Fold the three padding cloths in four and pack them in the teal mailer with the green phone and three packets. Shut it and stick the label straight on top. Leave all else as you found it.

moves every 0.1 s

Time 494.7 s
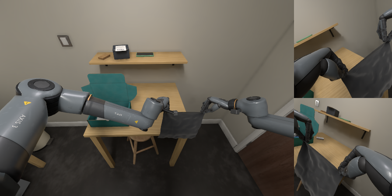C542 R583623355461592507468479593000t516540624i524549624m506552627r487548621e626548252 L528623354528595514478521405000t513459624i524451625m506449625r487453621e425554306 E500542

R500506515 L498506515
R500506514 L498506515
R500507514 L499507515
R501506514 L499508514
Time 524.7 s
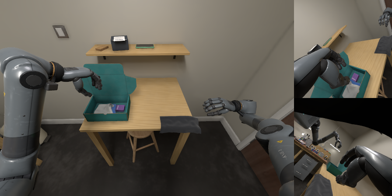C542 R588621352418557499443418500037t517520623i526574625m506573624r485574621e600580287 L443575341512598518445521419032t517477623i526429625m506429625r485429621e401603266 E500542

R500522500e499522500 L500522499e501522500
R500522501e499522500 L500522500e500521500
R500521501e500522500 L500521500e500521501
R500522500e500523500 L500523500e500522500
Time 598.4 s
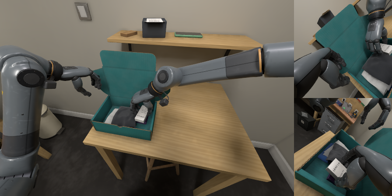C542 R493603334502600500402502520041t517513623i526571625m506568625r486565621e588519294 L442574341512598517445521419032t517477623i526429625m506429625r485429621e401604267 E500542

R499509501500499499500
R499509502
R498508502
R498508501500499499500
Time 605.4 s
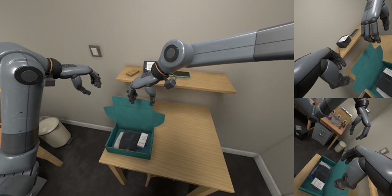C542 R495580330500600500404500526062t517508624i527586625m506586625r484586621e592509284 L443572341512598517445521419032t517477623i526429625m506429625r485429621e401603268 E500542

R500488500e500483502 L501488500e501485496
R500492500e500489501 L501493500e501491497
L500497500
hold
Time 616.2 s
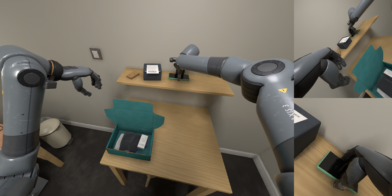C542 R556603418500600501518499598065t517506624i527587625m506588625r484588621e575540306 L443574341512598517445521419032t517477623i526429625m506429625r485429621e401604267 E500542

R500492497
R499489495t502520499
R499487494
R499487494
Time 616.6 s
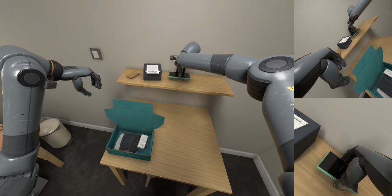C542 R556599417500600501518499598065t517506624i527587625m506587624r484587621e577537305 L443574341512598517445521419032t517477623i526429625m506429625r485429621e401604267 E500542

R498490495
hold
R500498499
hold
hold
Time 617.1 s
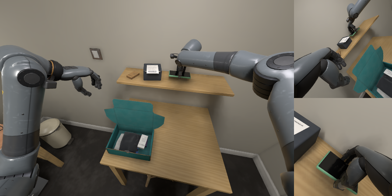C542 R555597415500600501518499598065t517506624i527587625m506587624r484587621e578536304 L443574341512598517445521419032t517477623i526429625m506429625r485429621e401604267 E500542

hold
Re505511501
Re508520502
Re508522501
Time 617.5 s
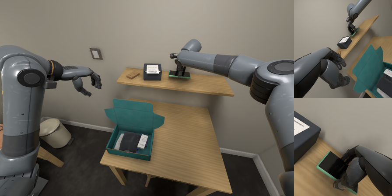C542 R555597415500600501518499598065t517506624i527587625m506587624r484587621e580540305 L443574341512598517445521419032t517477623i526429625m506429625r485429621e401604267 E500542

Re506522501
Re504523501
Re503522500
Re500521501
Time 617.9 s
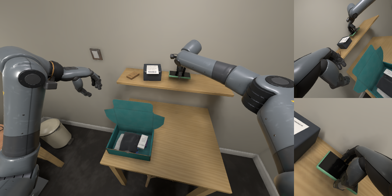C542 R555597415500600501518499598065t517506624i527587625m506587624r484587621e582550305 L443574341512598517445521419032t517477623i526429625m506429625r485429621e401604266 E500542

Re497522501 Le499503503
R500499500e495523501
Re493521501
Re492521500
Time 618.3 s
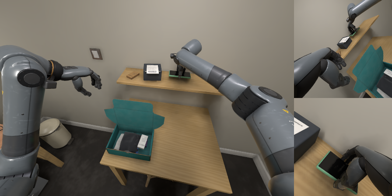C542 R555597415500600501518499598065t517506624i527587625m506587624r484587621e580559305 L443574341512598517445520419032t517477623i526429625m506429625r485429621e401604267 E500542

Re491519500
R500498495e498515498
R499496488
R499493482
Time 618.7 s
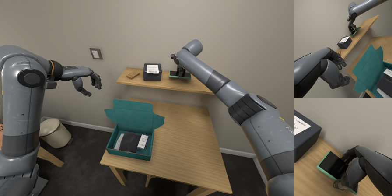C542 R555596412500600501518499598065t517506624i527587625m506587624r484587621e580566304 L443574341512598517445521419032t517477623i526429625m506429625r485429621e401604266 E500542

R499492479
R499493477
R498493476
R498494475
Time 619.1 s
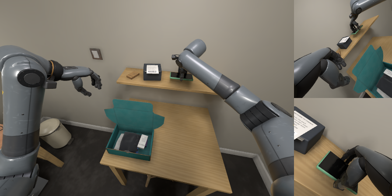C542 R554593402500600501518499598065t517506624i527587625m506587624r484587621e588569300 L443574341512598517445521419032t517477623i526429625m506429625r485429621e401604267 E500542

R497495473
R497496470
R497497468
R497499466e520504484
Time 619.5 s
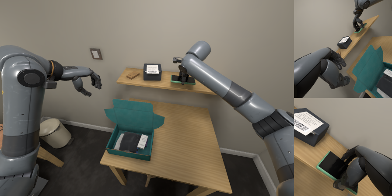C542 R553592389500600502518498598065t517506624i527587625m506587624r484587621e597572294 L443574341512598517445521419032t517477623i526429625m506429625r485429621e401604267 E500542

R496501465
R497503463
R497504461
R496506460
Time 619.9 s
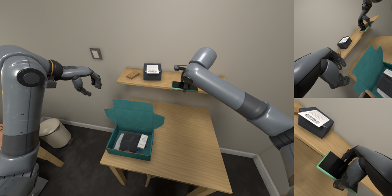C542 R552593373500600502518498598065t517506624i527587625m506587624r484587621e605575285 L443574341512598517445521419032t517477623i526429625m506429625r485429621e401604267 E500542

R496508459
R495509459
R495510459e515503478
R493511460e513502480
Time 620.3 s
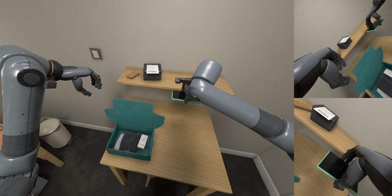C542 R550597355500600502517498598065t517506624i527587625m506587624r484587621e612577276 L443574341512598517445521419032t517477623i526429625m506429625r485429621e401604267 E500542

R491512461499501500500e510505482
R486515461e506507486
R480517461e503508490
R477517465 L499500500
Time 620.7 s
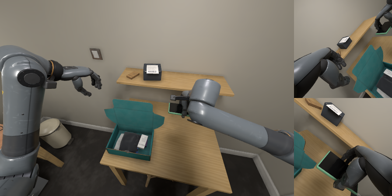C542 R543604338500600501518499598065t517506624i527587625m506587624r484587621e615580269 L443574341512598517445521419032t517477623i526429625m506429625r485429621e401604267 E500542

R476516470e491521500
R475517474e475547498
R472519477e469550498
R469521481e475531503
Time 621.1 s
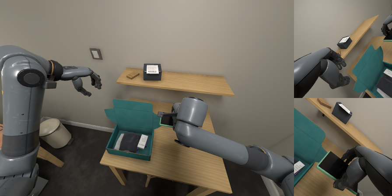C542 R532612327500600501518499598065t517506624i527587625m506587624r484587621e606596269 L442574341512598517445520419032t517477623i526429625m506429625r485429621e401604267 E500542

R469521487
R470521494
R468521498 L501500500
R465522500
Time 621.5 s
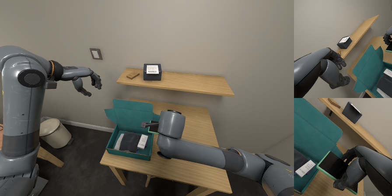C542 R518622325501600501518499598065t517506624i527587625m506587624r484587621e597602273 L443574341512598517445520419032t517477623i526429625m506429625r485429621e401604267 E500542

R462521502
R461521503
R462520503
R462520504e471505513
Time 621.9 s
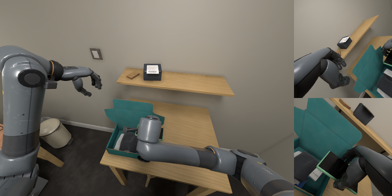C542 R501631326501600501518499598065t517506624i527587625m506587624r484587621e583607279 L443574341512598517445521419032t517477623i526429625m506429625r485429621e401604267 E500542

R463520504
R465519505
R467518506
R469517506
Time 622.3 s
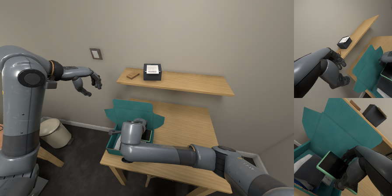C542 R488639328501600501518499598065t517506624i527587625m506587624r484587621e569609283 L443574341512598517445521419032t517477623i526429625m506429625r485429621e401604267 E500542

R470515507
R470514509e475498507
R472514508e478494510
R475514508e480493509
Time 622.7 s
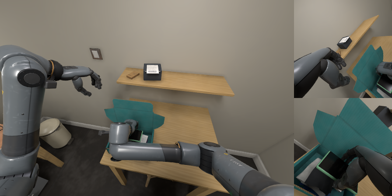C542 R473646332501600501518499598065t517506624i527587625m506587624r484587621e558607286 L443574341512598517445521419032t517477623i526429625m506429625r485429621e401604267 E500542

R480514507e483496504
R485515506e486499500
R490516504e490501498
R493517502e493501498
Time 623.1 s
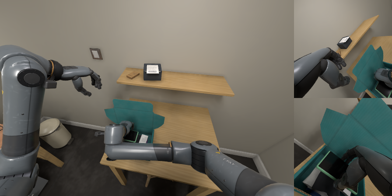C542 R467654334501600501518499598065t517506624i527587625m506587624r484587621e551607287 L443574341512598517445521419032t517477623i526429625m506429625r485429621e401604267 E500542

R495517502
R496514502
R498508500
hold
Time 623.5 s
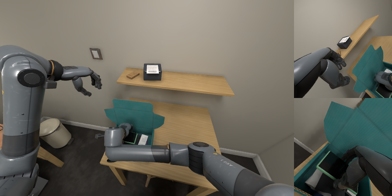C542 R466659335501600501518499598065t517506624i527587625m506587624r484587621e549607286 L443574341512598517445521419032t517477623i526429625m506429625r485429621e401604267 E500542

hold
hold
R500505501
R499511501
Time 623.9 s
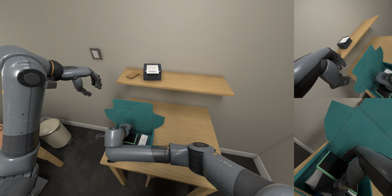C542 R466661335501600501518499598065t517506624i527587625m506587624r484587621e548607286 L443574341512598517445521419032t517477623i526429625m506429625r485429621e401604267 E500542

R499513501
R500512500
R500512500
R500512501
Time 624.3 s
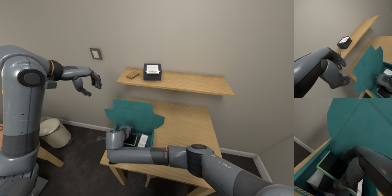C542 R465666335501600501518499598065t517506624i527587625m506587624r484587621e547608285 L443574341512598517445521419032t517477623i526429625m506429625r485429621e401604267 E500542

R500513501
R500512501
R500510500
R500508500
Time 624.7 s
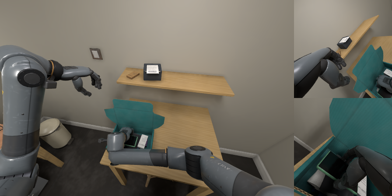C542 R465671336501600501518499598065t517506624i527587625m506587624r484587621e546609283 L443574341512598517445521419032t517477623i526429625m506429625r485429621e401604267 E500542

R500506499
R500505500
R500506500
R500506500
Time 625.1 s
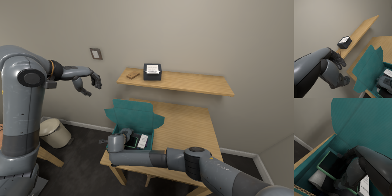C542 R465675335501600501518499598065t517506624i527587625m506587624r484587621e545610283 L443574341512598517445521419032t517477623i526429625m506429625r485429621e401604267 E500542

Rt501522499i499488500
hold
hold
R501501500
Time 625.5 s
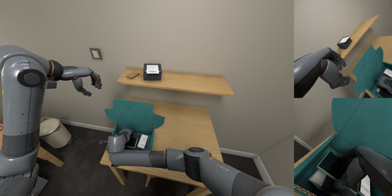C542 R465675336501600501518499598065t517506624i527587625m506587624r484587621e545610282 L443574341512598517445521419032t517477623i526429625m506429625r485429621e401604267 E500542

R501503500
R500504500e500498502
R499504499
R500502500
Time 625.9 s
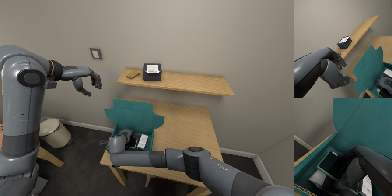C542 R465677335501600501518499598065t517506624i527587625m506587624r484587621e545610283 L443574341512598517445521419032t517477623i526429625m506429625r485429621e401604267 E500542

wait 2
Rt501521498
Rt501515499i499492500m500497500r500500499
Rt500502500i500501500m500504500r500505500
Rt500493500i501508500m500508500r499507500
Rt500491500i501509500m500509500r499507500
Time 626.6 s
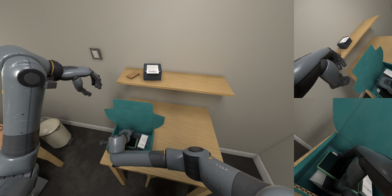C542 R465677336501600501518499598070t517505624i528590625m506591624r483591621e545610283 L443574341512598517445521419032t517477623i526429625m506429625r485429621e401604267 E500542

Rt500490499i501508499r500505500
Rt500496500i500503500m500502500
Rt500499500
Ri500499500
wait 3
Rt500499500i500501500m500501500r500501500
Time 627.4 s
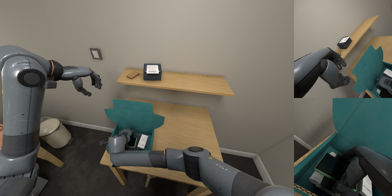C542 R465677336501600501518499598084t517496624i528596625m506597624r483596621e545610283 L443574341512598517445521419032t517477623i526429625m506429625r485429621e401604267 E500542

R500492500
R500483499r500501500
R501478499
R501478499
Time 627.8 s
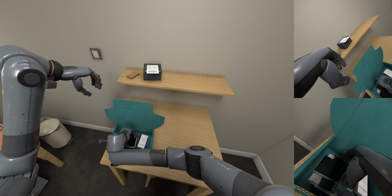C542 R465671335500600501518499598086t517495624i528597625m506597624r483597621e547609284 L443574341512598517445521419032t517477623i526429625m506429625r485429621e401604267 E500542

R500478500
R501478499
R506477496501499500500e512496505
R511477492503497500500e519497505
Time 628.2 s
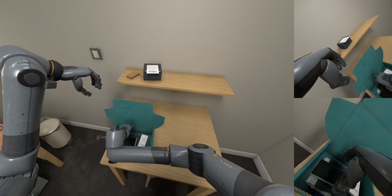C542 R467661335500600502518498598086t517495624i528597625m506598624r483597621e550608285 L443574341512598517445521419032t517477623i526429625m506429625r485429621e402604267 E500542

R514478490503497499500
R515478489503497499500
R514477490503497500500
R513479490503497499500
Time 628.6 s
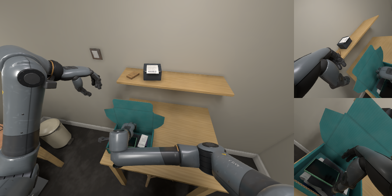C542 R472653331500600506513494599086t517495624i528597625m506598624r483597621e558608286 L443574341512598517445521419032t517477623i526429625m506429625r485429621e401604267 E500542

R508486494
hold
R500500500500500500500 L499500500
hold
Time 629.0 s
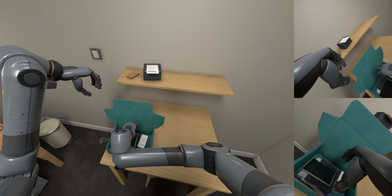C542 R475648329501600509511491599086t517495624i528597625m506598624r483597621e561607286 L443574341512598517445521419032t517477623i526429625m506429625r485429621e401604267 E500542

R500500499t500502500i500497500m500498500r500498500
R506496495501498501500t500507500i499491500m500492500r501493500
R513492491503496502500t500509500i499493500m500493500e521498499
R520488487505495504500t500505500i500497500m500498500r501494500e530497496
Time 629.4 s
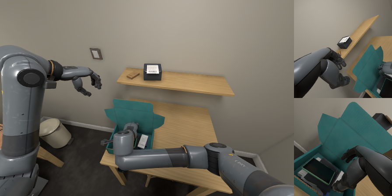C542 R477646327499599511508489599073t517502624i528590625m506591624r483592621e566607286 L443574341512598517445521419032t517477623i526429625m506429625r485429621e402604267 E500542

R524486484505495505500t500499500i500498500m500499500r500499500e536497492 L502499500
R528486483506494505500t500503500i500496500m500495500r500496500e542495489
R531487482507492505500t500506500m500498500e547491485
R535489483507492505500t500500499i500498500m500499500r500499500e552486480
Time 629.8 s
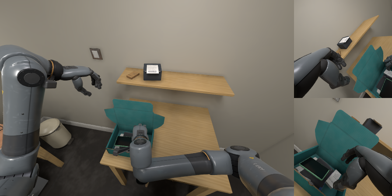C542 R489640320490598519500480598066t517505624i527587625m506588625r484588621e584605281 L443574341512598517445521419032t517477623i526429625m506429625r485429621e401604267 E500542

R538490484507492506500t500502500i500499500m500498500r500499500e555480476
R539492485507491506500t500505500i500496500m500496500e556474471
R540494486506491505500t500502500i500499500m500499500e554468467
R540495488506492505500i500501500m500499500e549461464
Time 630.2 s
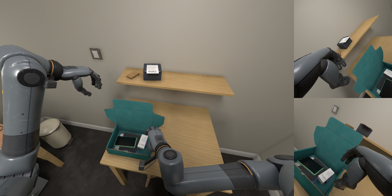C542 R503636315480594527491471595061t517508624i527584625m506586625r484587621e608594269 L443574341512598517445521419032t517477623i526429625m506429625r485429621e401604267 E500542

R538496489506492505500i500502500e543457462 L499500499
R535497490506492504500e534456464
R533499491505493504500e525457467
R528500493504495503500e518462474
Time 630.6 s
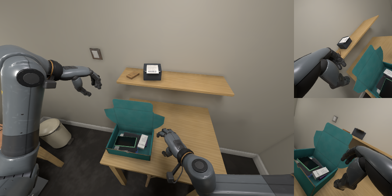C542 R520634310468589533481461590062t517507623i527586625m506586625r484587621e624575253 L443574341512598517445521419032t517477623i526429625m506429625r485429621e401604267 E500542

R523501495503496502500
R514501497501497502500
hold
R500500501500500500500
